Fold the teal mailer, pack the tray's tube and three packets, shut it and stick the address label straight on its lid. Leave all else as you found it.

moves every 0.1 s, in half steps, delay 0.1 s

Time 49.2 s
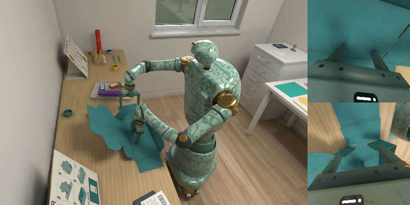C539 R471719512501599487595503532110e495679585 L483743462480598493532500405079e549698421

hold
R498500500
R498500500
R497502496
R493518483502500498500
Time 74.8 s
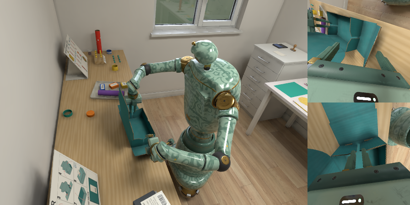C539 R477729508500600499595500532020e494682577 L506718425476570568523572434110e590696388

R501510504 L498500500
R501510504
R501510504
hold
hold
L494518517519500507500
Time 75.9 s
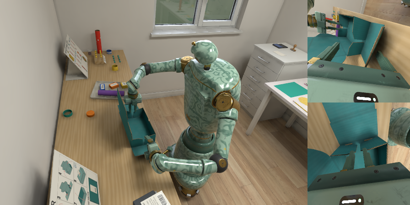C539 R477728508500600500595500532025e494682577 L503726432470544585515590459110e591708395

L489486532
L492470525
L491458524496500501500
L488456530496500499500
L485458539
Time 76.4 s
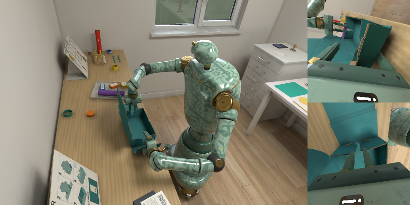C539 R477728508500600500595500532025e494682577 L501723440469537588512593465110e589710397

L482464545
L481476549502500502500
L483490549505500503476
L490510530
L499524504502500500471
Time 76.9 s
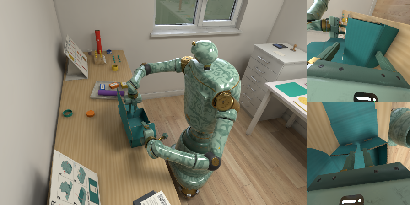C539 R477728508500600500595500532025e494682577 L497715451469537588512593465109e584709398

L501520496502500500500
L502508500498500498500
L499506506481500493500
L496510511462500487495
L496514513451500483500
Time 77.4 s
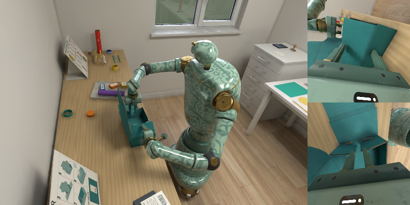C539 R477729508500600500595500532025e494682577 L497719452470542586514591461080e584709399

L496516511449500481496
L497518508449500481500
L497518507449502481496e445460508
L499518506449502481500
L499518504449500481496
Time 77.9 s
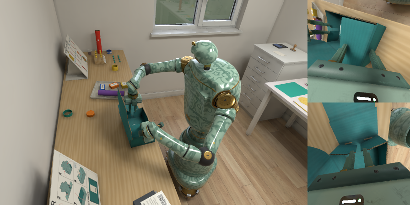C539 R477729508500600500595500532025e494682577 L496723455480579558526562426067e572698398

L499518504449500483500
L500516502451500483500
L500510500468500489500
hold
hold
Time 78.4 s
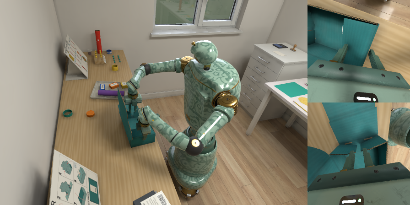C539 R477729508500600500595500532025e494682577 L495727455492597521533523408063e558687403

hold
L496518499485502494489
L493536497470502490479
L495548495468502490500
L497552496479500493497
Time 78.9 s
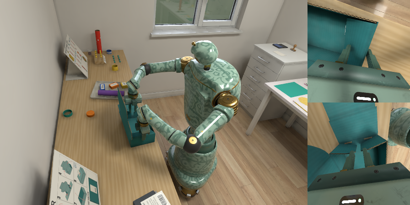C539 R477728508499600500595500532026e494682577 L495731454496599511533512406043e555685406

L499556496487500496500
L502552498
R500508502 L502534500
L502512498500500500490
L501498494498500498490
